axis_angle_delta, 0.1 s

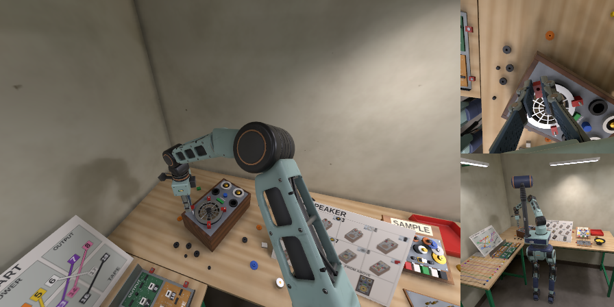R 372 468 984, 0 0 -100, 91 40 0, 15. Base. Head 17 35. Camera 6 160 1575, 79 23 -57, 29 -96 0

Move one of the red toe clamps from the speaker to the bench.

position: -3.6 1.0 0.5; rotation: 0.01 -0.03 1.00 9.2; gripper: 1.0
base: 0.0 0.0 0.0
